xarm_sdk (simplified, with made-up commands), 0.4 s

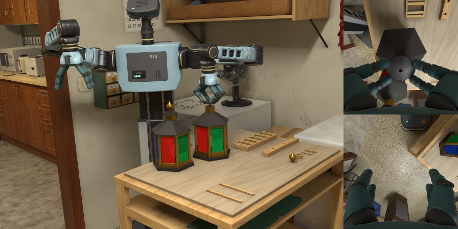R 524 -218 374, 0 0 -100, 0 100 0, 112, tips 19 -66 131, 19 66 131, -19 66 131, -19 -66 131. L 341 304 245, -1 0 -100, 65 76 -1, 35, tips 19 25 110, 19 -26 111, -19 -25 111, -19 25 111. Base. Camera 2026 360 616, -96 -13 -24, -12 99 -6
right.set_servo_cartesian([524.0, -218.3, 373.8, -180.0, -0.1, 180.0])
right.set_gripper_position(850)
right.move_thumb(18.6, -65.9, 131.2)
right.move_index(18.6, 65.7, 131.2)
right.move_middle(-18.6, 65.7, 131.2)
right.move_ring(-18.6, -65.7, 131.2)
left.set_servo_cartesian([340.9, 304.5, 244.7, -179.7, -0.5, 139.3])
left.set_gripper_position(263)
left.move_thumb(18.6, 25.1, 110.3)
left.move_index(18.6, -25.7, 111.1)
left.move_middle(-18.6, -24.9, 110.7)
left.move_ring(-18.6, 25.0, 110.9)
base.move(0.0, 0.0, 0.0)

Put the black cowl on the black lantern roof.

right.set_servo_cartesian([524.0, -218.4, 373.8, -179.9, -0.1, 180.0])
left.set_servo_cartesian([340.7, 304.4, 241.7, -179.7, -0.5, 139.3])
left.set_gripper_position(150)
left.move_thumb(18.6, 20.6, 108.4)
left.move_index(18.6, -18.2, 107.7)
left.move_middle(-18.6, -18.4, 107.9)
left.move_ring(-18.6, 17.6, 106.9)
base.move(0.1, 0.0, 0.0)
